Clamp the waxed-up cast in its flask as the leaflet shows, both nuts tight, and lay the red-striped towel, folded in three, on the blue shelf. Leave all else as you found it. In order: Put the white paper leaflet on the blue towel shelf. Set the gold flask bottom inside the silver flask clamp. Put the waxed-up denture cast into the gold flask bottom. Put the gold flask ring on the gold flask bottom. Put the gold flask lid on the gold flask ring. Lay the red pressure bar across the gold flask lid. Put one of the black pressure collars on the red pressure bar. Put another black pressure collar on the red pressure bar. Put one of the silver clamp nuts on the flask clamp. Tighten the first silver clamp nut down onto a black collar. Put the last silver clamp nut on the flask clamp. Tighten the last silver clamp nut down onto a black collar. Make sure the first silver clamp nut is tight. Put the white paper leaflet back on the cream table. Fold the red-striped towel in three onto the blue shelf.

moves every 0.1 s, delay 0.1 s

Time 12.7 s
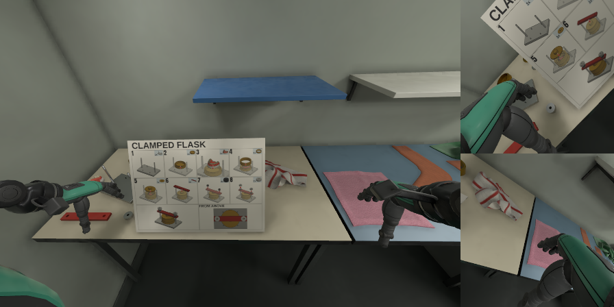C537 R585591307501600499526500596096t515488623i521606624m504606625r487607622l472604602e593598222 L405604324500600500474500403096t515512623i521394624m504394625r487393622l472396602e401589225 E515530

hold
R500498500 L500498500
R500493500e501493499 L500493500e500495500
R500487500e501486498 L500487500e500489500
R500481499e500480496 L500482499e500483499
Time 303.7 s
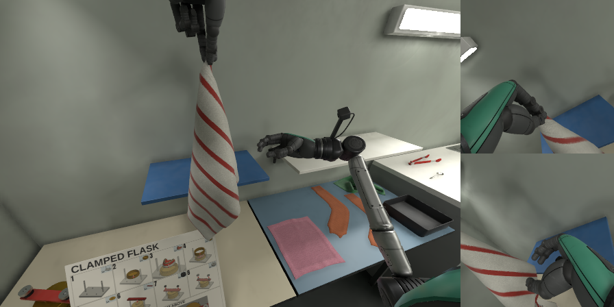C528 R529553357409517463463500593033t515523624i523570625m506571625r490540566l479539560e587595282 L493495344497592539530538412000t514460625i523456623m506451626r490457556l478458551e430496272 E483528

hold
hold
hold
hold
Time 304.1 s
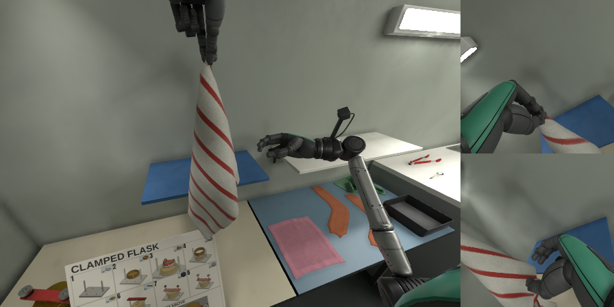C528 R529553357409517463463500593033t515523624i523570625m506571625r490540566l479539560e587595282 L493495344497592539530538412000t514460625i523456623m506451626r490457556l478458551e430496272 E483528

hold
hold
hold
hold
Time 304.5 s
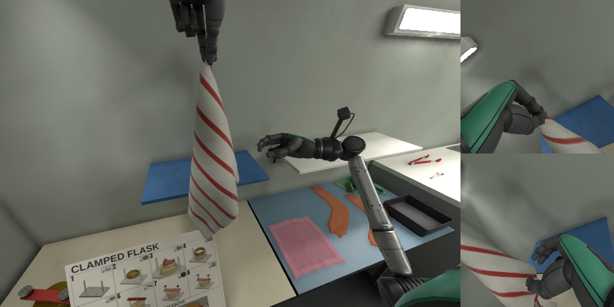C528 R529553356409517463463500593033t515523624i523570625m506571625r490540566l479539560e587595282 L493495344497592539530538412000t514460625i523456623m506451626r490457556l478458551e430496272 E483528

hold
hold
hold
hold
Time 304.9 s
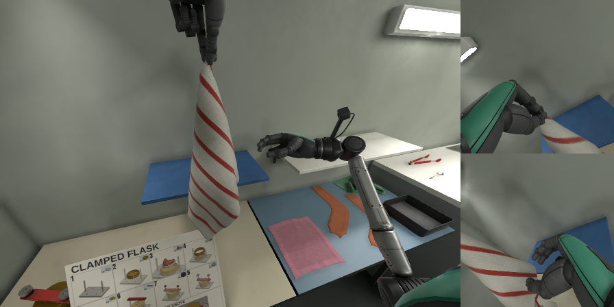C528 R529553357409517463463500593033t515523624i523570625m506571625r490540566l479539560e587595282 L493495344497592539530538412000t514460625i523456623m506451626r490457556l478458551e430496272 E483528

hold
hold
hold
hold
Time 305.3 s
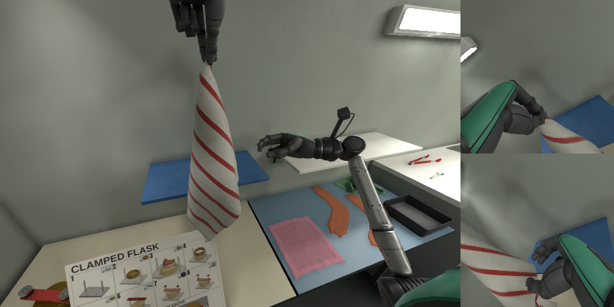C528 R529553357409517463463500593033t515523624i523570625m506571625r490540566l479539560e587595282 L493495344497592539530538412000t514460625i523456623m506451626r490457556l478458551e430496272 E483528

hold
hold
hold
hold
hold
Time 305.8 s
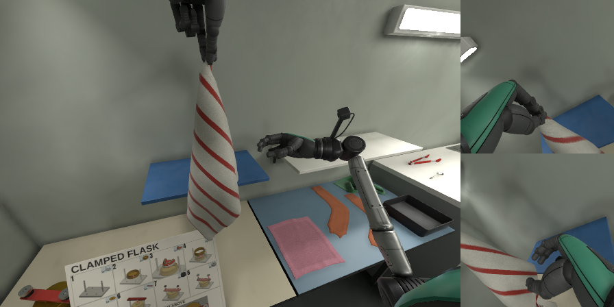C528 R529553357409517463463500593033t515523624i523570625m506571625r490540566l479539560e587595282 L493495344497592539530538412000t514460625i523456623m506451626r490457556l478458551e430496272 E483528

L499500499500508500500
L499500499500517500500
L497499500500522500500
L497499500500524500500
